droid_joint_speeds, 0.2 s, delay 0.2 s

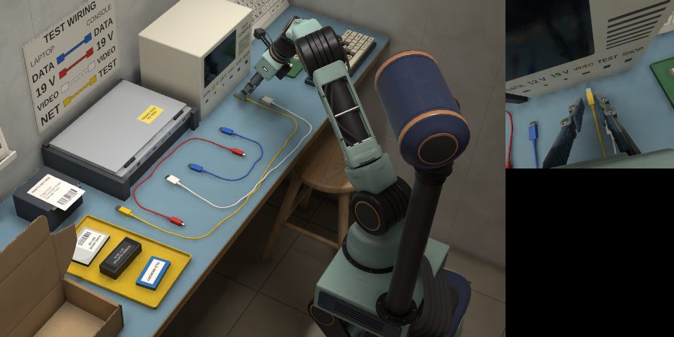R joints 18 39 -34 90 59 47 -79, 576 -360 42, 50 -1 -86, -2 -100 0, 29. Torso joints 201. Base. Camera -295 1242 1412, 34 -65 -68, -87 -49 4

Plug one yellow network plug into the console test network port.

[0.01, 0.04, 0.02, -0.01, 0.02, -0.03, -0.01, 0.79, 0.000, 0.000, 0.000, 0.00]
